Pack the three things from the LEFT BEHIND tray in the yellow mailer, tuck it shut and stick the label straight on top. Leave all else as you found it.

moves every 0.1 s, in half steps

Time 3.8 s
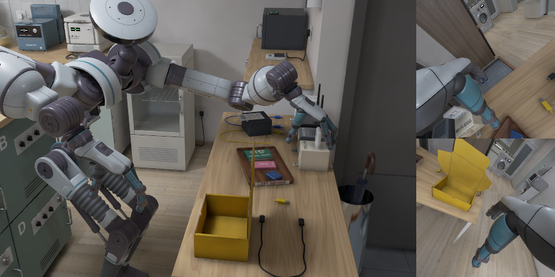C525 R440654488500600500595500469119t521486652i530630654m506630655e317559538 L588663592500600500405500531119t522514652i530370654m506370654e538658701

hold
L494502505500498500500t500497501i500503501m500504500
L485506514500496500500t500496501i500505501m500505500
L467512530500492500500t500496501m500505500
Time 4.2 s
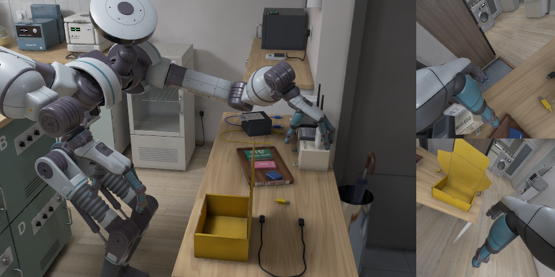C525 R440654488500600500595500469119t521486652i530630654m506630655e317559538 L586664593500600500404500529115t522510653i530375655m506374654e538659702

L445518546500488500500t500496501i500503501
L428524561500484500500t500488503i500508502m500505501
L421528572501482502500t500499500i500501500m500501500e490528560
L420530577501480502500e499496578
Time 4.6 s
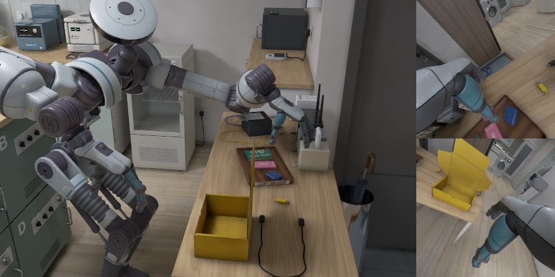C525 R440654488500600500595500469119t521486652i530630654m506630655e317560538 L571669606501600499402501518106t522504654i530379656m506377655e536666712

L424530582501478502500e505466594
L434532589501478502500e505446604
L445534596502480503500e500436607
L456538601502480503500e494432609
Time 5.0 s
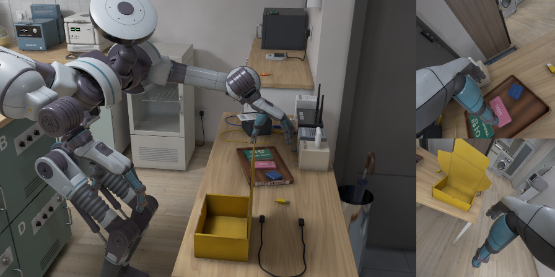C525 R440654488500600500595500469119t521486652i530630654m506630655e317560538 L558676625501600500400501503111t522508653i530376655m506376654e536657733

L467542602501478504500e489430608
L475550596500478503500e482442596
L481556584501478502500e478474577
L487556560501482502500e480502550
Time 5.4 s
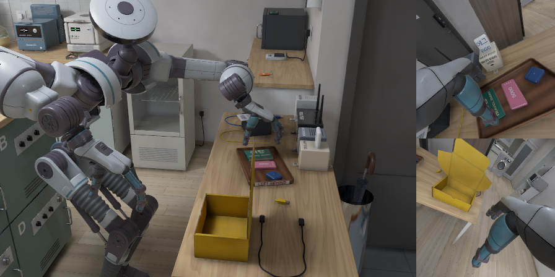C525 R440654489500600500595500469119t521486652i530630654m506630655e317559538 L553686644501600499401501487111t522508653i530376655m506376654e533646753

L494550532502488503500
L500532513501494502500
L500514503
hold
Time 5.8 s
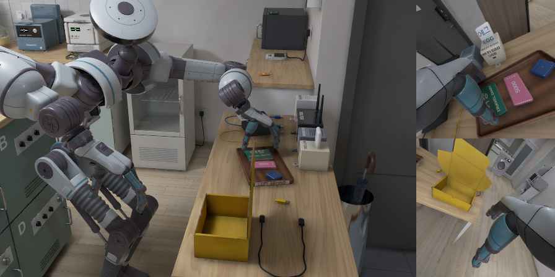C525 R440654488500600500595500469119t521486652i530630654m506630655e317559538 L552692647500600500401500483111t522508653i530376655m506376654e531649757

hold
L500500500
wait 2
L498504501
L497506502
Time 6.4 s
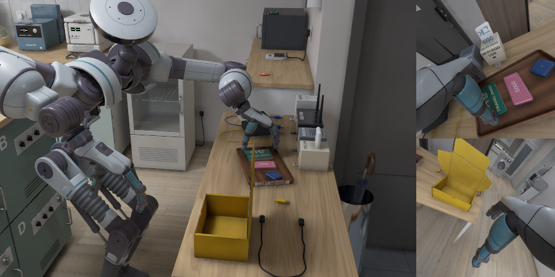C525 R440654488500600500595500469119t521486652i530630654m506630655e317559538 L552693647500600500401500483111t522508653i530376655m506376654e531649757

L496510505
L498510504501500502500
L498510501
L500510500
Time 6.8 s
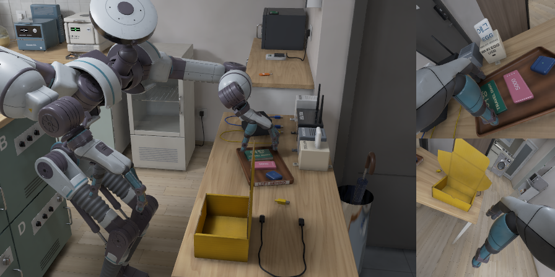C525 R440654489500600500595500469119t521486652i530630654m506630655e317559538 L551694647500600500401500483111t522508653i530376655m506376654e530650757

L500512500
L500512500
L500512500
L500512500
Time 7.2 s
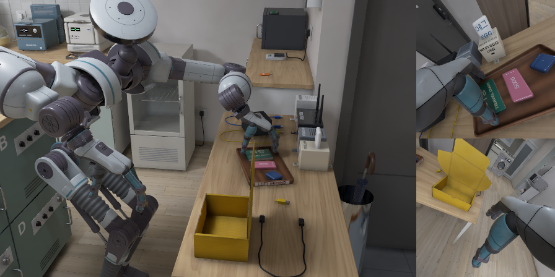C525 R440654488500600500595500469119t521486652i530630654m506630655e317559538 L551697647500600501401500483111t522508653i530376655m506376654e530651757

L500512500
L500512500
L500512500
L500512500
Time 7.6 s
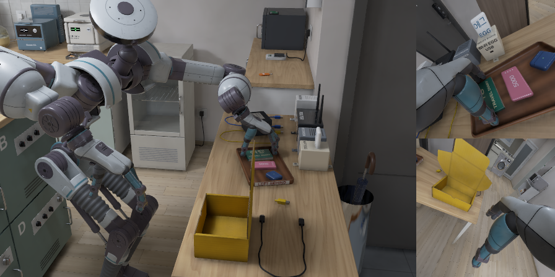C525 R440654488500600500595500469119t521486652i530630654m506630655e317559538 L551700647499600500401500483111t522508653i530376655m506376654e529653757

L500512500
L500512500
L500512500
L500512500
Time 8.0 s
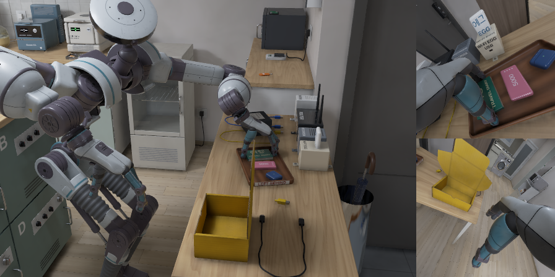C525 R440654488500600500595500469119t521486652i530630654m506630655e317559538 L551702647500600500401500483111t522508653i530376655m506376654e529654757

L500500500
hold
hold
hold
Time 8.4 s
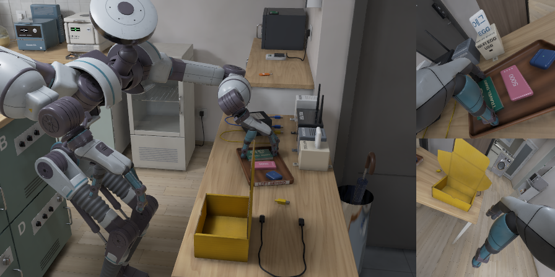C525 R440654488500600500595500469119t521486652i530630654m506630655e317559538 L552702647500600501401500483111t522508653i530376655m506376654e529654757

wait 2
L498500501
L498498501t500498500i500501500m500502500
Lt500495500i500504500m500505500
Lt500495500i500507500m500505500
Lt500495500i500503500m500505500
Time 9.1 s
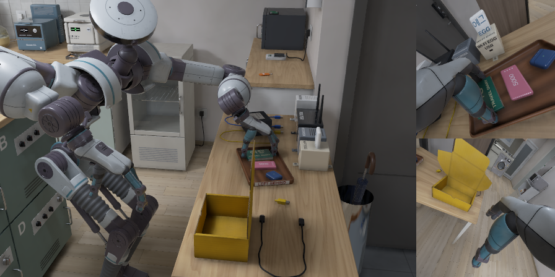C525 R440654488500600500595500469119t521486652i530630654m506630655e317559538 L551701648500600500401500483103t522504653i530381655m506380654e529654758

Lt499500500i500498500m500505500
Lt500495501i500502500m500501500
Lt500485502i500509501m500504500
Lt501475501i500515501m500507500
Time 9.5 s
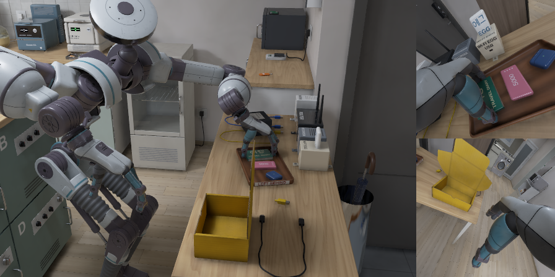C525 R440654488500600500595500469119t521486652i530630654m506630655e317559538 L551701648500600500401500483102t522504653i530381655m506381654e529654758

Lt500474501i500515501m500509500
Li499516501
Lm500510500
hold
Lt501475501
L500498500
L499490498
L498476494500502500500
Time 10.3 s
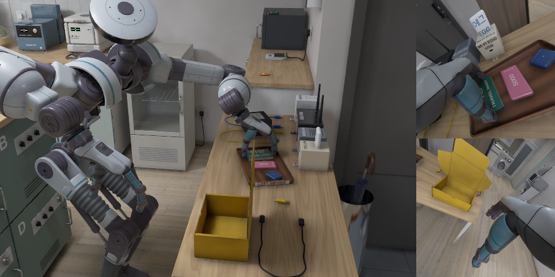C525 R440654488500600500595500469119t521486652i530630654m506630655e317559538 L551701648499600500401500483099t522501654i529382655m506381654e529654757

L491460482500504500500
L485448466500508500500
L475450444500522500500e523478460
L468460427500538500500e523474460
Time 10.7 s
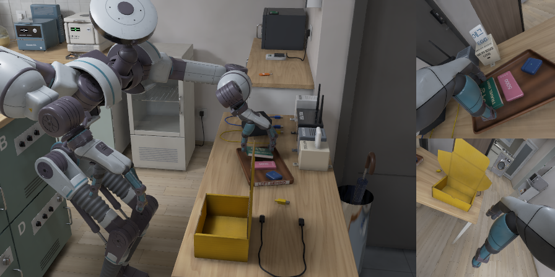C525 R440654489500600500595500469119t521486652i530630654m506630655e318559538 L549693643500600500401500488090t522496654i529386655m506386654e532651752

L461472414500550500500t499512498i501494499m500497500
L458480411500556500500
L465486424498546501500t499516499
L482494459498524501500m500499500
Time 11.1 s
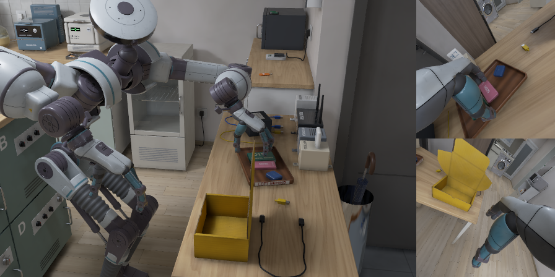C525 R440654488500600500595500469119t521486652i530630654m506630655e318559538 L540687623500600501404500526089t521496653i530388655m506386654e536648742

Li500499500
hold
L504500502500498500500t500502500i500497500m500498500
L514500502500492500500t500506500i500494500m500494500
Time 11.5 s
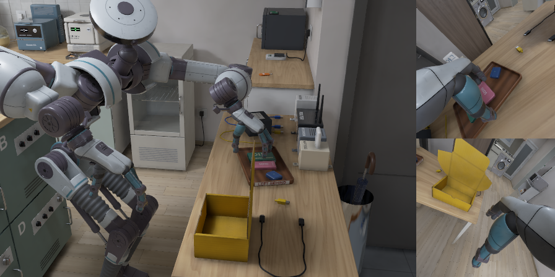C525 R440654489500600500595500469119t521486652i530630654m506630655e318559538 L540686622500600501404499529092t521498653i530386655m506386654e536648742

L531504504500482500500t500507500i500493500m500493500
L553512510500470500500
L562520513499462498500
L551528512499464498500e501514484
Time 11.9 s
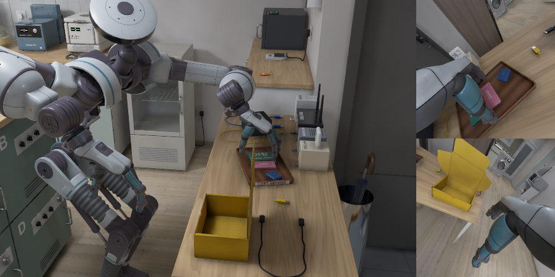C525 R440654488500600500595500469119t521486652i530630654m506630655e317559538 L549689624499600500400499510106t521505653i530379655m506379654e536650740

L532530506499472498500e500512487
L514522502
L503510500
hold
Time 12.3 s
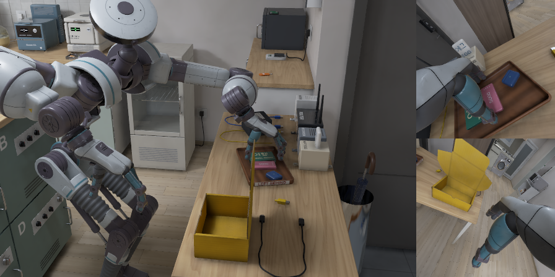C525 R440654488500600500595500469119t521486652i530630654m506630655e318559538 L554693625500600500400500497106t521505653i530379655m506379654e536652738

L500500500500500500500
hold
hold
L499508498
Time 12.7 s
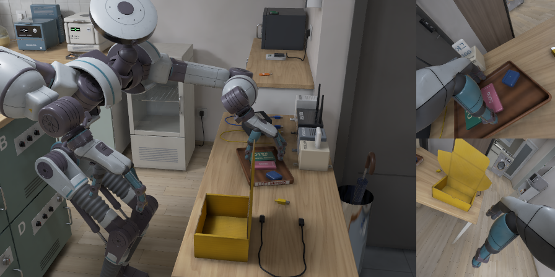C525 R440654488500600500595500469119t521486652i530630654m506630655e318559538 L554693625500600500400500497106t521505653i530379655m506379654e536652738

L498518497500498500500
L499530496
L500536497t501499500i500501500m500502500
L502530499t501496500i500505500m500506500
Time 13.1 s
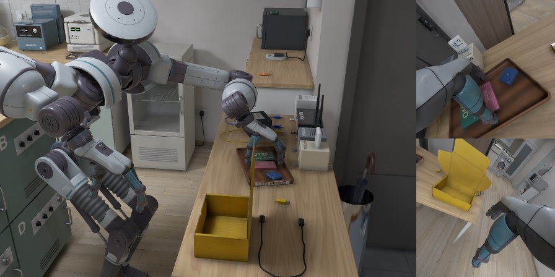C525 R440654488500600500595500469119t521486652i530630654m506630655e318559538 L553699624500600500400500497106t521505653i530379655m506379654e536655737

L501520502t500492500i500508500m500509500
L500508500t500490500i500509500m500505500
Lt500496500i500504500m500500501
Li500501500m500502500
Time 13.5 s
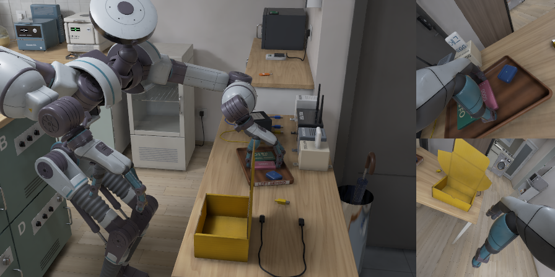C525 R440654488500600500595500469119t521486652i530630654m506630655e318559538 L553701624500600500400500497093t521499653i530386655m506385655e535657738

L500500500t500488501i500507501m500506500
Lt501479501i499514501m500509500
Lt501476500i499515500m500508499
Lt501475500i500515500m500509499
Li500515500
L500498500
L500488500
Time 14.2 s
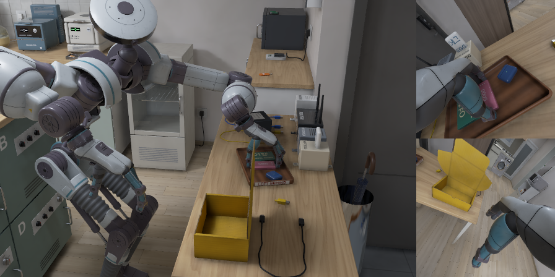C525 R440654488500600500595500469119t521486652i530630654m506630655e318559538 L553701624500600500400500497089t522497654i530388655m506387654e535657738

L499476498e506482495
L493456490502502499500e512472486
L487440480502506499500e514470475
L474442462500520500500e513474470
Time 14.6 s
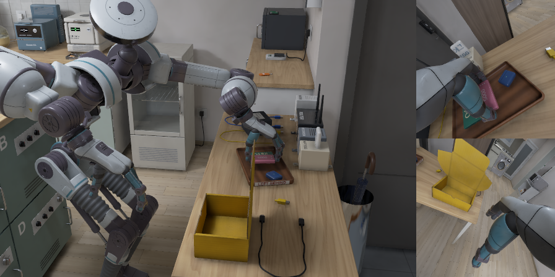C525 R440654488500600500595500469119t521486652i530630654m506630655e317559538 L552691621501600500400501500089t522497654i530388655m506387654e537652735

L465452446500534500500e511476472
L456468435501546502500e511480472
L456472431500554500500e508482474
L450482427500558500500e507488472
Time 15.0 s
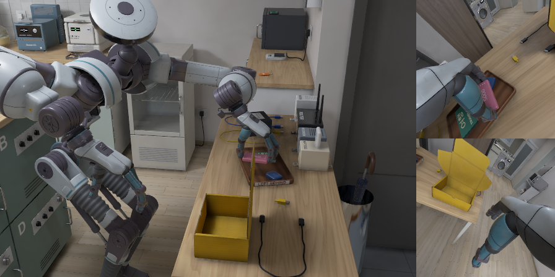C525 R440654488500600500595500469119t521486652i530630654m506630655e318559538 L543685607501600501406500534089t522497654i530388655m506387654e539648729

L451482424498558501500e507488470
L448486421498558501500e508490467
L450486420498558501500
L450484420498558501500
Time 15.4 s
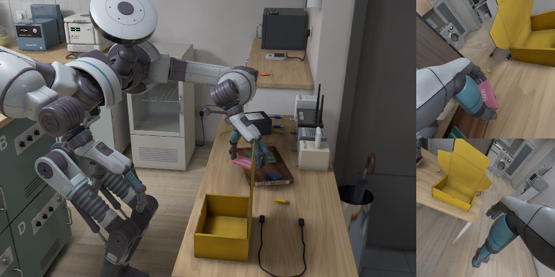C525 R440654488500600500595500469119t521486652i530630654m506630655e318559538 L533682593501600501424500565089t522497654i530388655m506387654e541645721

L448486421498558501500
L447486420498558501500e504494449
L449488418498558501500e504492445
L449488418498558501500e502492439
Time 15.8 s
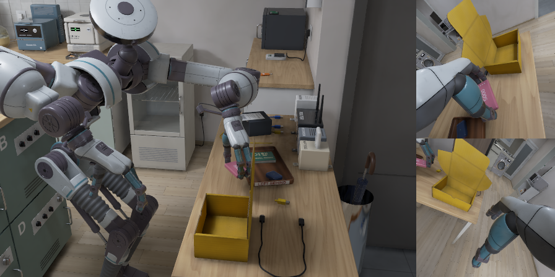C525 R440654489500600500595500469119t521486652i530630654m506630655e318559538 L523679576501600501458499591089t522497654i530388655m506387654e542644709

L450488420498558501500e498496434
L451486422498556501500e497496432
L454488425498554501500e494498429
L462492439498546501500e492500436
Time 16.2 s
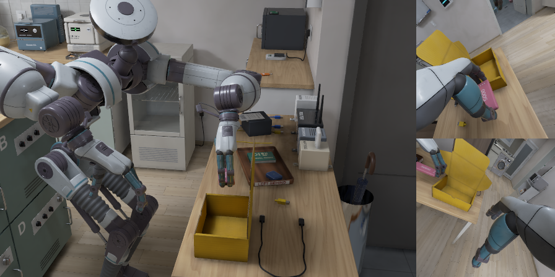C525 R440654488500600500595500469119t521486652i530630654m506630655e318559538 L512676560501600501497499600089t522497654i530388655m506387654e541642694

L472494453498534501500e492502453
L486496475498520501500e495502474
L496498491
hold
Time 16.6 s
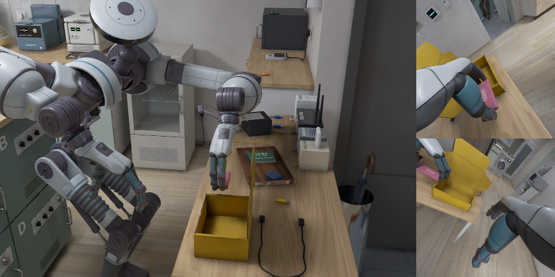C525 R440654488500600500595500469119t521486652i530630654m506630655e318560538 L509676554501600500514500599089t522497654i530388655m506387654e540642687

hold
L500500500
hold
hold
B501496500
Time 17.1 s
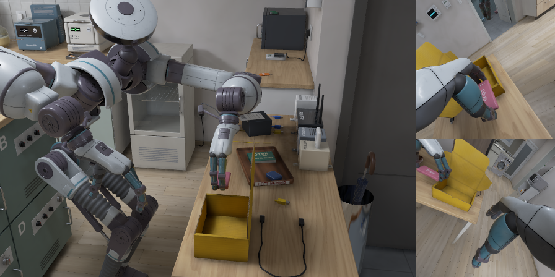C525 R440654488500600500595500469119t521486652i530630654m506630655e317560538 L509676554500600500514500599089t522497654i530388655m506387654e540642687

B502490500
B503483500
B504477500
B505472500
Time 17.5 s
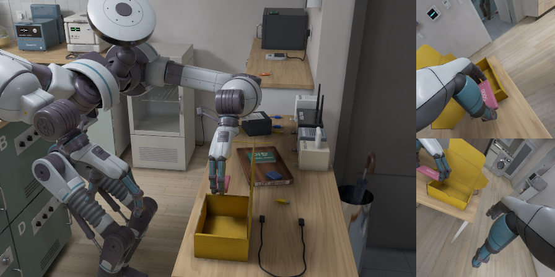C525 R439654481500600500595500469119t521486652i530630654m506630655e317559532 L508676546500600500514500599089t522497654i530388655m506387654e539642681

B506468500
B506465500
B506464500
B506465500
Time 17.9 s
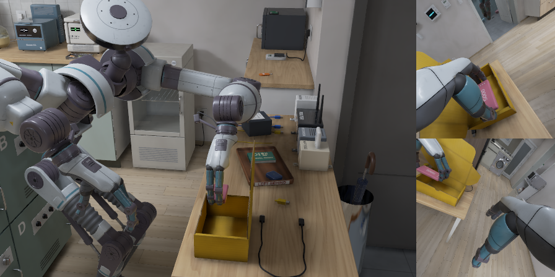C525 R437654466500600500595500469119t521486652i530630654m506630655e315560518 L506676531500600500514500599089t522497654i530388655m506387654e537642667

B506468500
B505472500
B504477500
B503483500
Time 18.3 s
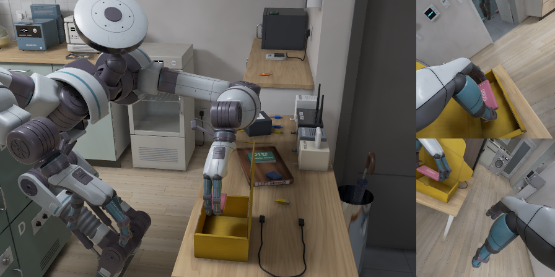C525 R435654454500600500595500469119t521486652i530630654m506630655e313560505 L504676520500600500514500599089t522497654i530388655m506387654e535642654

B502490500
hold
Lt500476500
hold
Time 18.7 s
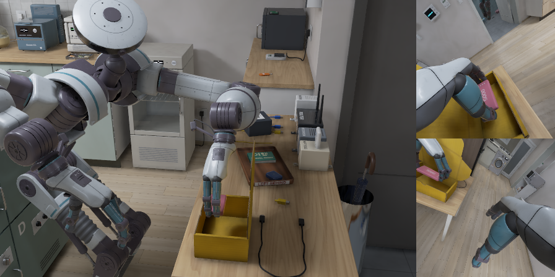C525 R435654453500600500595500469119t521486652i530630654m506630655e312560503 L504676518500600500514500599089t521497654i530388655m506387654e535642652

hold
hold
L509510496
L520524497
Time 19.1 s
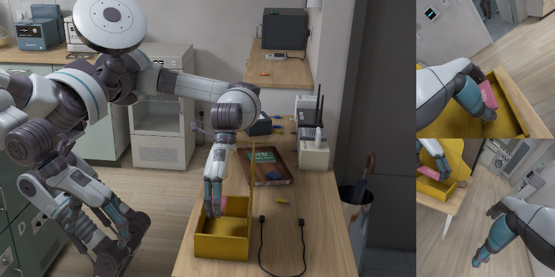C525 R435654453500600500595500469119t521486652i530630654m506630655e312560503 L505677518500600500514500599089t521497654i530388655m506387654e535643652

L528546497
L528562497500502500500
L518578497
L507582500e493540510
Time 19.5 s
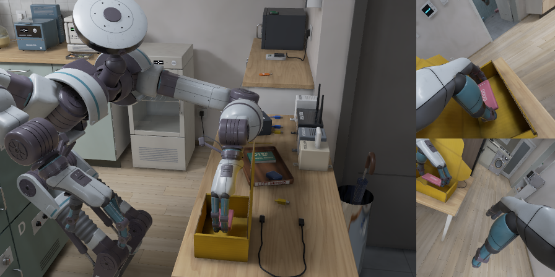C525 R435654453500600500595500469119t521486652i530630654m506630655e312560503 L509691518500600500515500599089t521497654i530388655m506387654e534650653

L502572499e493534508
L502554499t500482500i500511500m500506500e494526505
L497536500t500494500i500504500m500502500
L498518501t500501500i500499500m500499500
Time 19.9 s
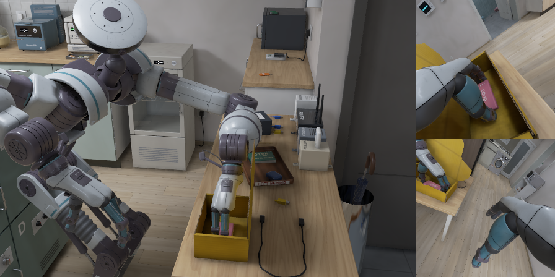C525 R435654453500600500595500469119t521486652i530630654m506630655e312559503 L509701517500600500515500599091t521499653i530388655m506387655e532656654

L500506500
L500502500i500499500m500499500
Lt500500501i500499500m500499500
Lt500502500i500497500m500497500
Lt500506500i500493500m500494500
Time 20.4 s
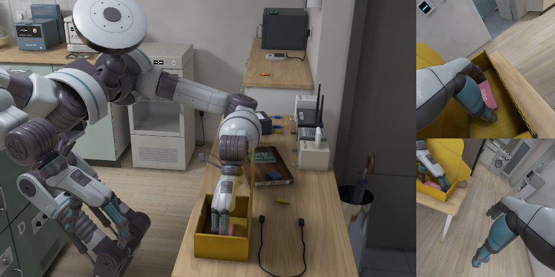C525 R435654453500600500595500469119t521486652i530630654m506630655e312559503 L509702517500600500515500599097t521501654i530384655m506384655e532657654

Li500494500
L500498500t500502500i500497500
L500486500
L500470500
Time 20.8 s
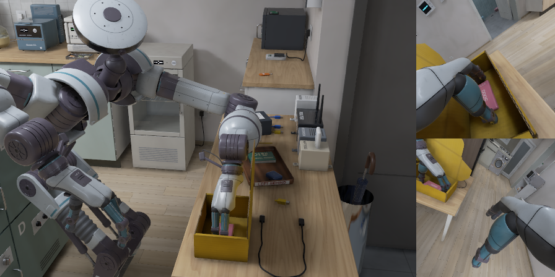C525 R435654453500600500595500469119t521486652i530630654m506630655e312559503 L509700517500600500515500599105t521505654i530379655m506380654e532656654

L500442500
L500420503i500502500m500502500e512454499
L502410513t501497500i500505500m500505500
L507418530t501493500
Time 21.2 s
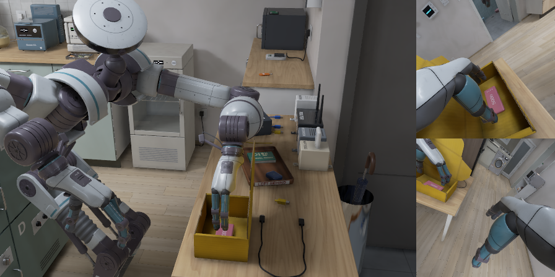C525 R435654453500600500595500469119t521486652i530630654m506630655e312560503 L510684519501600500515500599099t521502654i530383655m506383654e534648654

L514438555501498502500t500497500i500505500m500505500
L523460580t500498499i500504500m500504500e512480576
L528480601501496502500t500498499e510490600
L532488609500496500500t500500499i499500500m500501500e504498612
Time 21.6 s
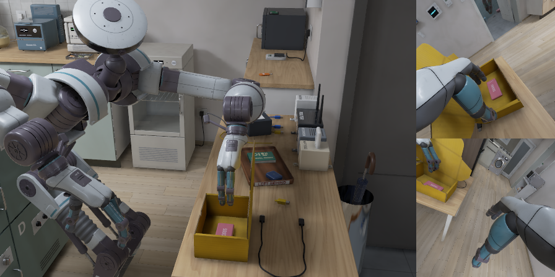C525 R435654453500600500595500469119t521486652i530630654m506630655e312560503 L515676537500600500513500599090t522498653i530387655m506387654e537644669

L532498613500496500500t500495501i500504500m500503500e498504617
L532500613501494502500t500498500i500501500m500501500e492502616
L532504613501494502500t500499500e485502614
L534504612501496502500m500499500e479500616
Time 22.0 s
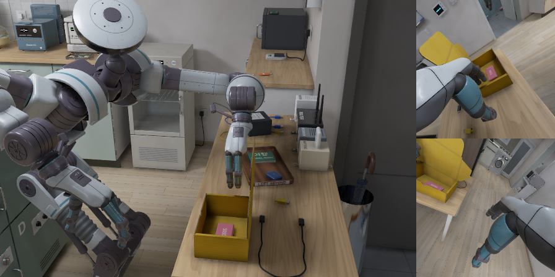C525 R435654453500600500595500469119t521486652i530630654m506630655e312560503 L521676560500600499509501600087t522496653i530389655m506389654e535644693

L537504612501496502500i500499500e474498615
L537506612501494502500e468496611
L538506611
L537508610503496500500
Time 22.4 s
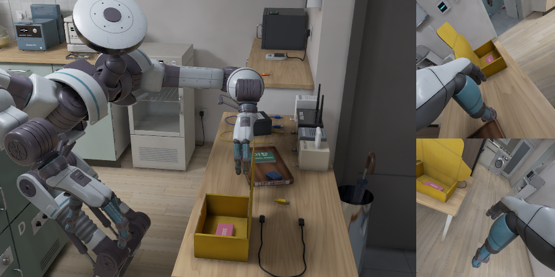C525 R435654453500600500595500469119t521486652i530630654m506630655e312560503 L527677581500600499506501600088t522496653i530388655m506388654e528644717

L542508609503494500500
L542510609501494502500e449492598
L542510609501494502500e447488592
L543510608e444488589
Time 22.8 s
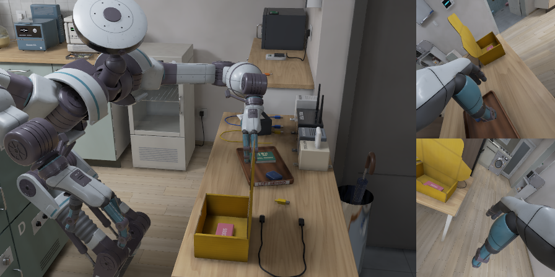C525 R435654453500600500595500469119t521486652i530630654m506630655e312560503 L537679606500600500502500600088t522496653i530388655m506388654e518643738

L543514608500496500500e441486584
L545516606500494500500
L544518605503494500500
L543526600503494500500
